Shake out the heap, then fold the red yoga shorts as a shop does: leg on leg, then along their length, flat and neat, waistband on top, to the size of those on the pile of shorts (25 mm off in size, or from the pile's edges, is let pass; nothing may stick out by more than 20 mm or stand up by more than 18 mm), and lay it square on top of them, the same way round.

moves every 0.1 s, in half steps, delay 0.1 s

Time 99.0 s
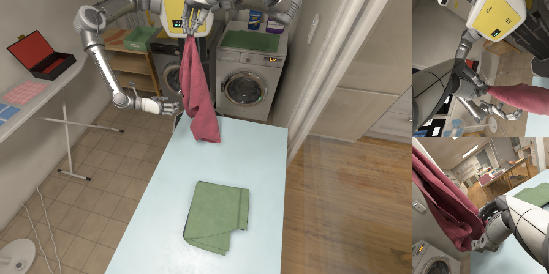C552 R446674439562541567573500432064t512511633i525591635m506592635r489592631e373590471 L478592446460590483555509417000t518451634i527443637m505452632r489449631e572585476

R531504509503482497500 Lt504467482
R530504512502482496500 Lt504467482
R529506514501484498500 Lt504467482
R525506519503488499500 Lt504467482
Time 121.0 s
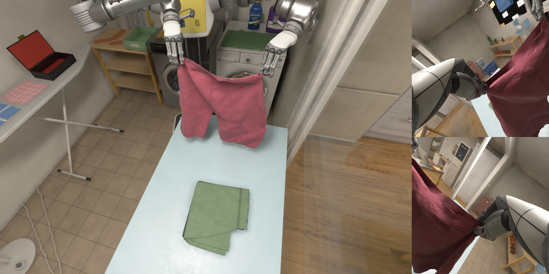C552 R464615434503594466507466406000t517542634i526555636m504552636r488551631e374583471 L547616411478594474561534571000t518451634i527442637m505452632r489449631e611583522

Rt505537481 Lt504468482
Rt505537481 Lt504468482
Rt505537481 Lt504468482e499522491
Rt505537481 Lt504468482e501548487
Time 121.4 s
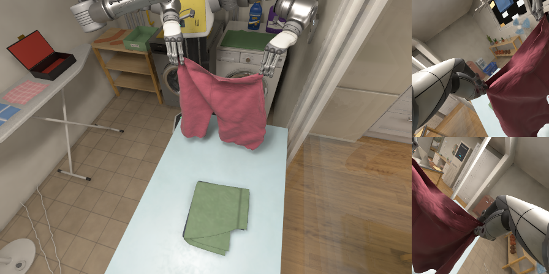C552 R464615434503594466507466406000t517542634i526555636m504552636r488551631e374583471 L547616411478594474561534571000t518451634i527442637m505452632r489449631e611583522

Rt505537481 Lt504468482e500562485
Rt505537481 Lt504468482e497570481
Rt505537481e498504499 L497498503t504468482e492580477
Rt505537481 Lt504468482e487586473
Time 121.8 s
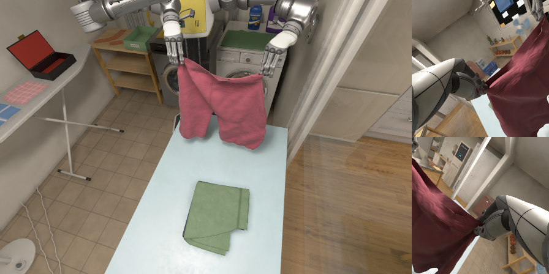C552 R464615434503594466507466406000t517542634i526555636m504552636r488551631e374583471 L547616411478594474561534571000t518451634i527442637m505452632r489449631e611594520

Rt505537481 Lt504468482e480592470
Rt505537481 Lt504468482e471596464
Rt505537481 Lt504468482e464592461
Rt505537481 Lt504468482e454592455
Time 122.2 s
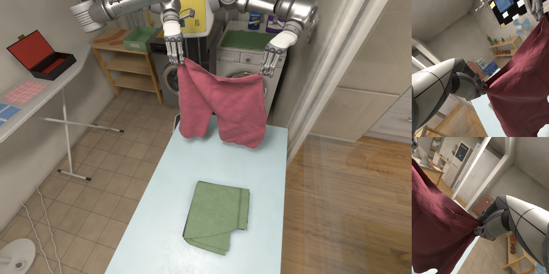C552 R464615434503594466507466406000t517542634i526555636m504552636r488551631e374583471 L547616411478594474561534571000t518451634i527442637m505452632r489449631e608612515

Rt505537481 Lt504468482e444588451
Rt505537481 Lt504468482e434584449
Rt505537481 Lt504468482e447560461
Rt505537481 Lt504468482
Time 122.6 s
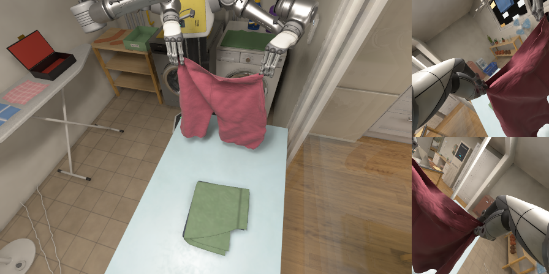C552 R464615434503594466507466406000t517542634i526555636m504552636r488551631e374583471 L547616411477594474561535571000t518451634i527443637m505452632r489449631e597631507

Rt505537481 Lt504468482
Rt505537481 Lt504468482
Rt505537481 Lt504468482
Rt505537481 Lt504468482
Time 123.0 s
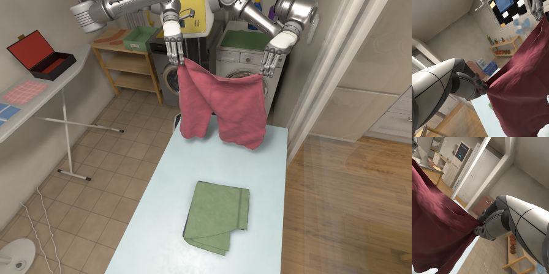C552 R464615434503594466507466406000t517542634i526555636m504552636r488551631e374583471 L547616411478594474561534571000t518451634i527442637m505452632r489449631e594634505

R495498502t505537481 L497496501t504468482
R492496503t505537481 L500494500500498500500t504468482
R490496504503500499500t505537481 L503492499501496498500t504468482
R490494504t505537481 L504492500t504468482
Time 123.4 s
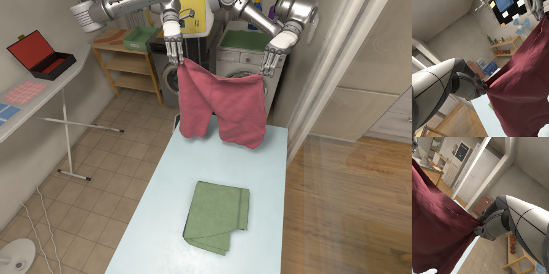C552 R464615434503594466507466406000t517542634i526555636m504552636r488551631e374583471 L547616411478594474561534572000t518451634i527442637m505452632r489449631e594633504

R490494504502500501500t505537481 L505492498501496498500t504468482
R490494504502500501500t505537481 L505492498503496499500t504468482
R490494504503500499500t505537481 L505492498503496499500t504468482
R490496504503500499500t505537481 L503494497501496498500t504468482
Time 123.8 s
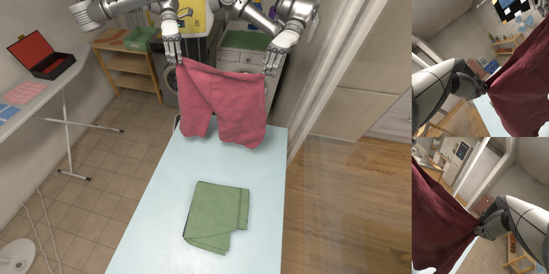C552 R462614434502595468507468406000t517542634i526555636m504552636r488551631e372583472 L549615410480595475559532574000t518451634i527442637m505452632r489449631e595632504

R492496503t505537481 L500494500501498498500t504468482
Rt505537481 L499496502t504468482
Rt505537481 Lt504468482
Rt505537481 Lt504468482
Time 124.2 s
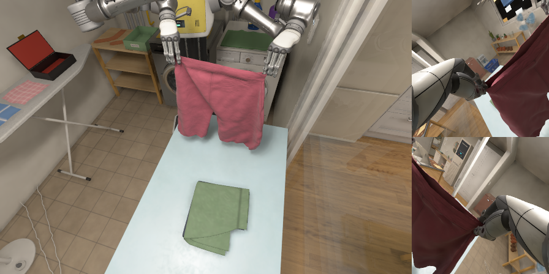C552 R461614434503595469507469405000t517542634i526555636m504552636r488551631e371583472 L550614409481595475559531575000t518451634i527442637m505452632r489449631e595631503

R496498505t505537481 L498496504t504468482
Rt505537481 Lt504468482
Rt505537481 Lt504468482
Rt505537481 Lt504468482
